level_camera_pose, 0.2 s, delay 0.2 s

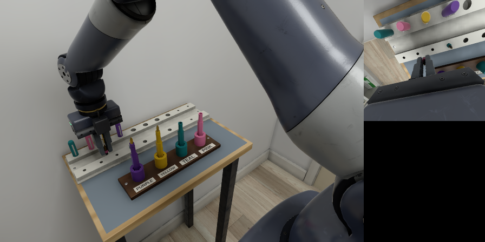R -215 390 444, 0 100 0, 79 0 62, 9. Base. Camera 434, -2 57 82, 100 3 0
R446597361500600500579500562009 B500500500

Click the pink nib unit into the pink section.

R466588367500600500579500562000
